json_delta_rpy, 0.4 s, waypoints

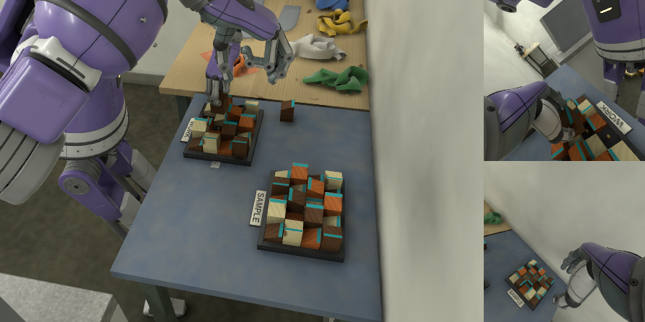R 335 -300 410, 0 0 -100, 100 0 0, 51, tips 15 14 124, 24 80 126, 6 80 125, -10 40 66. L 276 31 136, 1 1 -100, 34 94 2, 33, tips 15 -22 124, 24 -70 125, 7 -70 125, -10 -43 56. Base. Camera 298 -804 730, 3 70 -71, 100 -5 -1

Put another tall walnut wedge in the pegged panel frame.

{"right": {"position": {"x": 0.1, "y": -0.1, "z": 0.3}, "rotation": {"roll": -0.1, "pitch": 0.0, "yaw": 0.0}, "index": {"index_x": 0.0, "index_y": 0.4, "index_z": 0.0}, "ring": {"ring_x": -0.1, "ring_y": 0.0, "ring_z": -0.7}}, "left": {"position": {"x": -5.8, "y": 0.3, "z": -17.2}, "rotation": {"roll": -0.5, "pitch": 0.1, "yaw": 6.0}, "grip": 0.19, "thumb": {"thumb_x": 2.2, "thumb_y": -22.1, "thumb_z": -6.0}, "index": {"index_x": -1.5, "index_y": 10.4, "index_z": -2.0}, "middle": {"middle_x": -0.6, "middle_y": 10.7, "middle_z": -3.3}, "ring": {"ring_x": -0.7, "ring_y": 0.5, "ring_z": -0.2}}, "base": {"forward": -0.2, "left": -0.1, "turn_left": 0.0}}
